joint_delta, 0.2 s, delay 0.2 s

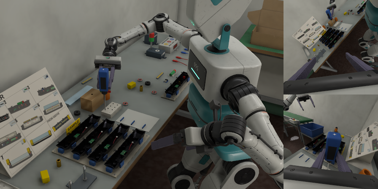R joints 101 73 -116 92 -18 53 -90, 504 -240 169, 25 86 -44, 96 -28 0, 42. L joints -21 68 62 112 119 -97 117, 350 381 288, 41 -62 -67, -91 -24 -34, 128. Torso joints 326. Base. Camera 641 1219 1009, -18 -84 -52, -98 20 3

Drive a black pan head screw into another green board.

R512506505506492507519490 L500499500500500500500500 B500500500
